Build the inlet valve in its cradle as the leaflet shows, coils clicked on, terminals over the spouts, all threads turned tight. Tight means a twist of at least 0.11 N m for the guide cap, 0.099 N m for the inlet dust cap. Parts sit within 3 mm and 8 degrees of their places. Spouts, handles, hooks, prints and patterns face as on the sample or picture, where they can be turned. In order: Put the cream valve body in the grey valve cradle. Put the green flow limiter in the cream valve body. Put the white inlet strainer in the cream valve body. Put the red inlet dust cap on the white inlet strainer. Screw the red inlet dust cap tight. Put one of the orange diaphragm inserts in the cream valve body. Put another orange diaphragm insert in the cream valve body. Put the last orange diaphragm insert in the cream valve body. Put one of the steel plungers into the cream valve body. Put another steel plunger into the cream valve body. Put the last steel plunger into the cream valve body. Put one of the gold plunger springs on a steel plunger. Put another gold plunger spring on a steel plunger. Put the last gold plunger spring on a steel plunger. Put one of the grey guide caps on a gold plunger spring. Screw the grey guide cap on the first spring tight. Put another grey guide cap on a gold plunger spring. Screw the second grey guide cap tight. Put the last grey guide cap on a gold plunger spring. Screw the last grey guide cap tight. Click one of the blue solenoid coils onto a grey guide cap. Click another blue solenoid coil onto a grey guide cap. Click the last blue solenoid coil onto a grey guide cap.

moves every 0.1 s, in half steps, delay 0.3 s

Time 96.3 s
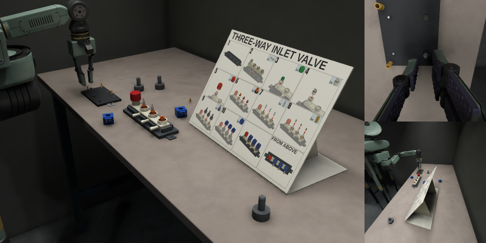C526 R411624593500600500416500445020e337576544

R500520500
R498510499
hold
R500500500
R502500501500500500480
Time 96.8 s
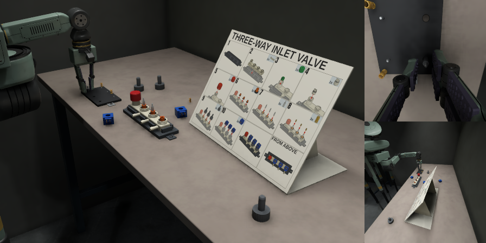C526 R411630593500600500416500445020e336579544

hold
hold
hold
hold
hold
hold
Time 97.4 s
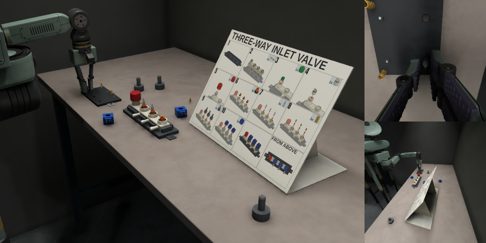C526 R411630593500600500416500445007e336579544

hold
R500496500
R500478500
R501458496
R516446480500498500500
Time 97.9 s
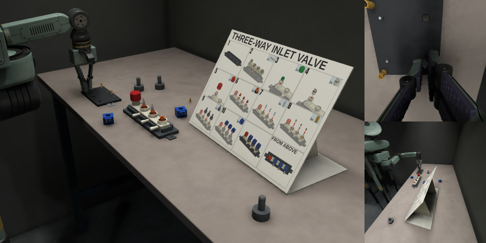C526 R411630593500600500416500445006e336579544

R534446462500496500500
R552452443500494500500
R563458430500492500500
R570464422498492499500
R569470419498492499500
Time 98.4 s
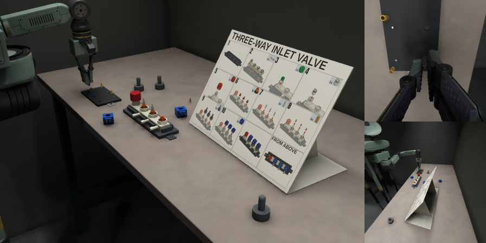C526 R416618588500600501418500443006e339571544

R569474419498492499500
R571476420498492499500
R573480421498492499500
R574482419498490499500
R573484416498490499500
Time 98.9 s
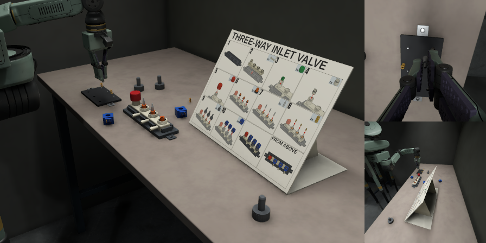C526 R434610567500600501422500437006e349563549

R571488420498492499500
R571492420500492500500e575490527
R572494418501492498500e584494526
R574496417499492497500e593502525
R571500420498492499500e599506521
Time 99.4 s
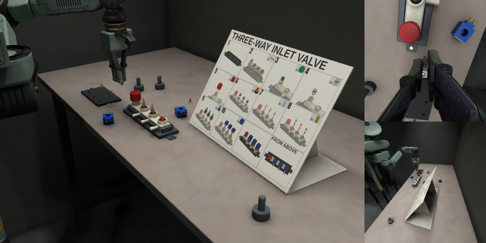C526 R454605545499600500428499431006e367555554

R573510421498490499500e602504513
R570518422501490498500e606516513
R564530428501492498500e597522509
R553542439498494499500
R533542463
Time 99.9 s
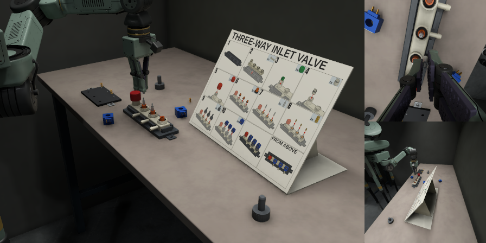C526 R473606523499600500434500425006e394556559

R512532485
R501518496
R500506500
hold
hold
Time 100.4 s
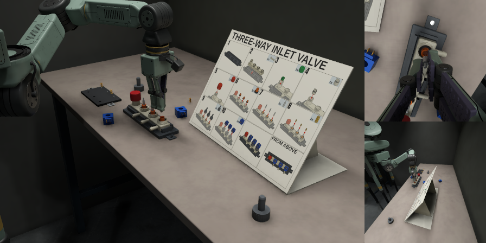C526 R483615512500600500436499423006e406559559

R501506503
R501512503
R502514501
R500512500
R498512499
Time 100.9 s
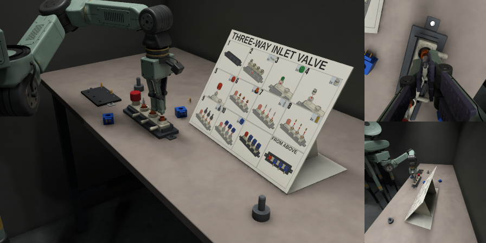C526 R483617513500600500436499423006e406559560

R498510499
R500506500
R500504500500500500510
R500502500500500500509
hold
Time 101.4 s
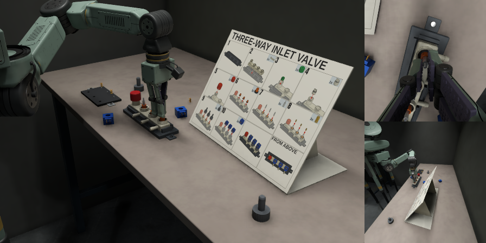C526 R483619512500600500436500423006e406560560

hold
hold
hold
R500470500
R498444506500498500504
R477448532500494500500
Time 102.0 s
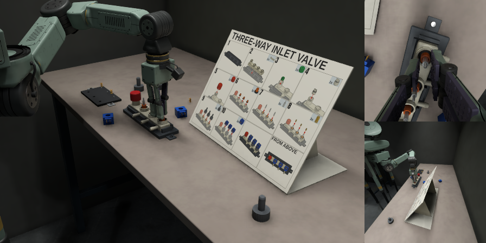C526 R483619512500600500436499423016e406560560

R456468565500490500500
R444484586500488500500
R440490590500486500500
R437494592502486501500
R437496592502486501500
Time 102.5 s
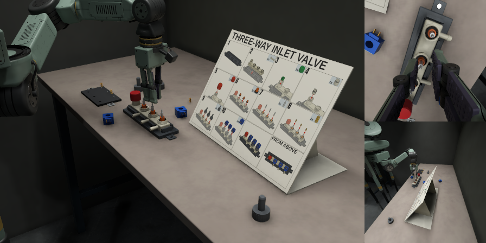C526 R475609524500600500441500419019e393558560

R439500592500486500500
R438504594499486502500
R439506592501486503500
R440508590502486501500
R439512592502484501500
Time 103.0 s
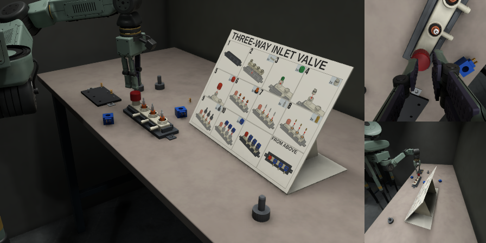C526 R459609549501600499453500412020e370564559

R440516589502486501500
R440524590502486501500e455498478
R441532587500486500500e460488476
R450542575502488501500
R459552563502490501500
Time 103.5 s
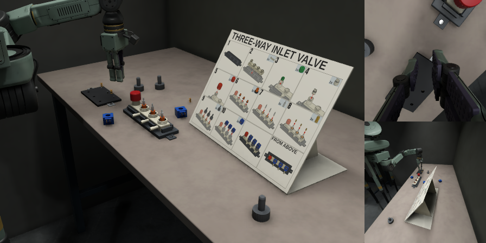C526 R442613573500600500465500406020e355568554

R477546538
R490534515
R497518503
hold
hold
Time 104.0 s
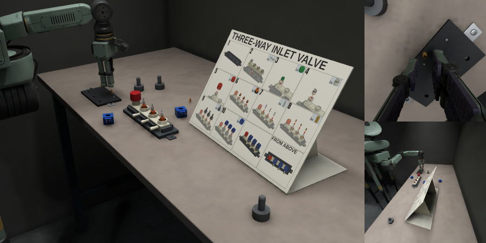C526 R433624587500600500471500404020e350572552

hold
R503516499
R503530499
R501526498
hold
R500502500
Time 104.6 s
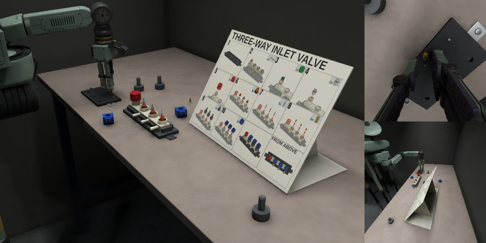C526 R433627587500600500471500404020e350574552

R500500500500500500487
hold
R500500500
hold
hold
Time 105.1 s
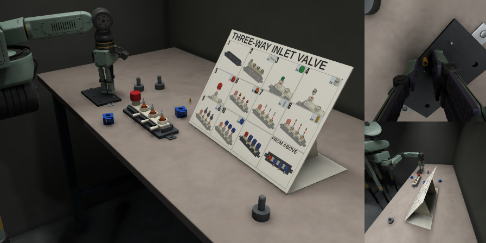C526 R433629587500600500471500404018e350574553

hold
R500496500
R500480500
R501460496
R514446480500506500500
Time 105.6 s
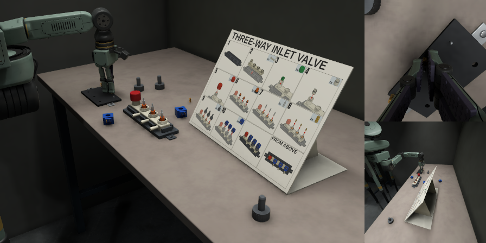C526 R433629587500600500471500404006e350574553

R528444459500514500500
R542448439500520500500
R550456425500524500500
R557462419500528500500
R558468415499530502500
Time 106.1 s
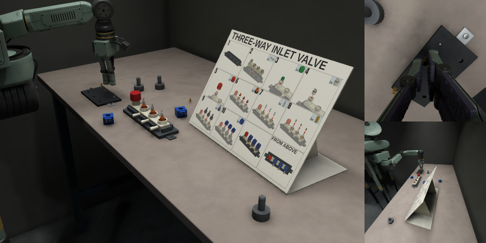C526 R437617581500600500465500406006e353567553

R561472414497530501500
R558478415498528499500
R561482414498530499500
R558490415498530499500
R554500420498528499500
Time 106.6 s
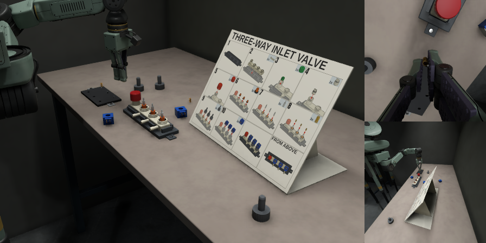C526 R454608556500600500440500420006e365561556

R549512429500524500500
R533520453500516500500
R517522477
R505514493499502497500
R501506498
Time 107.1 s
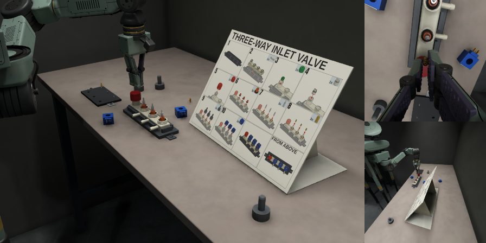C526 R467608538499600501424500436006e381559559

hold
hold
R499508502
R499514502
R500516500
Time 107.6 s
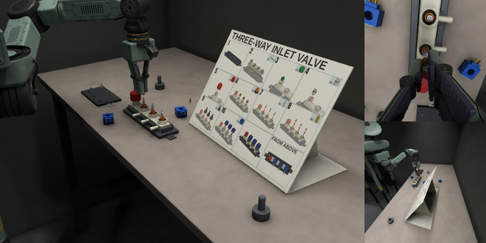C526 R468610536500600500422500437006e382560560

R500512500
R500512500
R500512500
R500510500
R500506500500500500508
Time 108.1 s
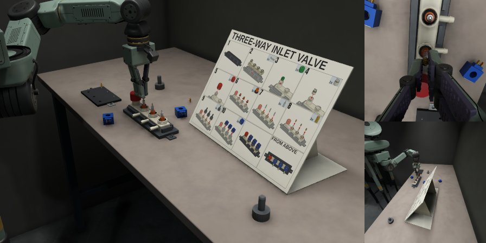C526 R468614536500600500422500437006e381562560

hold
hold
hold
hold
hold
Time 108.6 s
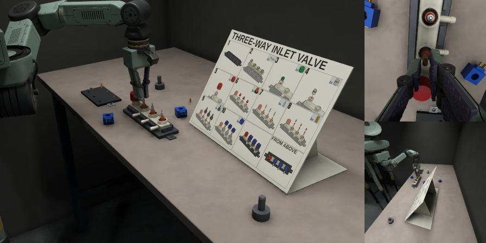C526 R468615536500600500422500437015e381563561

R500480500
R497464503500496500505
R483464523500474500500
R469476548500448500500
R455490566499426502500
R449498577500414500500
